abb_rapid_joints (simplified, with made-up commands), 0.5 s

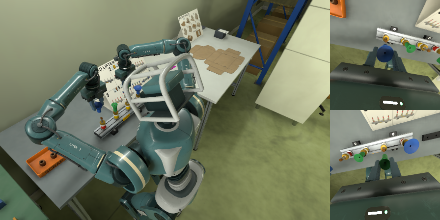R joints -42 144 62 101 -53 87 -127, 418 -162 1061, 0 0 -100, 3 -100 0, 27. L joints 115 22 -88 94 -66 100 -104, 415 46 1059, 0 0 -100, 2 -100 0, 40. Torso joints 310. Base. Camera -224 419 1734, 38 -60 -71, -80 -59 7
T_ROB_R: MoveAbsJ [-41.8,144.1,61.6,101.4,-52.7,87.2,-127.1], v10, fine, tool0;
T_ROB_R: g_MoveTo 26.5;
T_ROB_L: MoveAbsJ [114.8,21.7,-87.7,93.6,-66.0,99.6,-104.3], v10, fine, tool0;
T_ROB_L: g_MoveTo 40.0;
Set_torso [309.5];
Set_base [0.0,0.0,0.0];

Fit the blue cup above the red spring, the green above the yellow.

T_ROB_R: MoveAbsJ [-42.5,144.7,61.3,101.4,-53.2,85.8,-126.8], v20, fine, tool0;
T_ROB_R: g_MoveTo 24.9;
T_ROB_L: MoveAbsJ [114.1,21.1,-87.9,93.5,-66.8,98.7,-104.1], v20, fine, tool0;
T_ROB_L: g_MoveTo 38.7;
Set_base [0.0,-0.1,0.0];
